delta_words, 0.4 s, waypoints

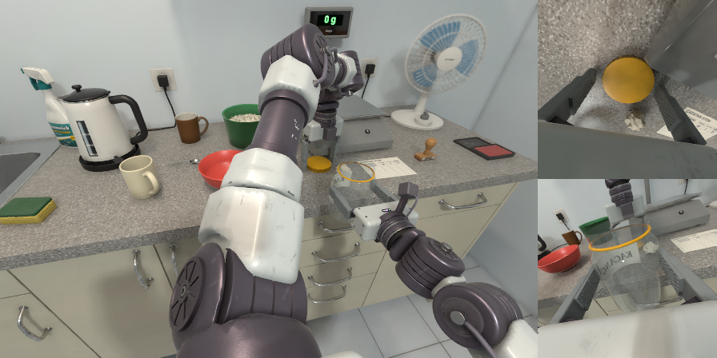R 198 354 451, -23 7 97, 97 0 23, 93. L 158 412 669, 0 100 0, 91 0 41, 98. Camera 433, 0 59 81, 100 0 0

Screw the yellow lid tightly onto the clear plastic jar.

R right 0 close 6 L down 5 tipaway 0
